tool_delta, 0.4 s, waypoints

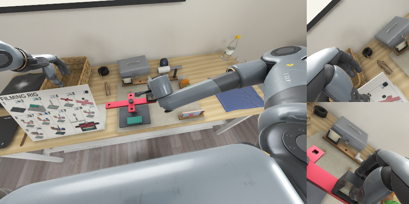R -8 507 367, -1 100 1, -14 -1 99, 15, tips 17 29 123, 25 61 125, 6 61 124, -14 43 56. L -375 346 332, 0 100 0, 17 0 -98, 49, tips 17 -14 123, 27 -80 125, 6 -80 125, -13 -40 67. Base. Head -10 58. Camera 705, 0 85 53, 100 0 0

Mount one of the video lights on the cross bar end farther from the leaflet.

R500500500500500500502t500498500i500502500m500502500r500500500 L536462533500500501501t500500500i500499500m500500500r500500500 B500500500 E500499
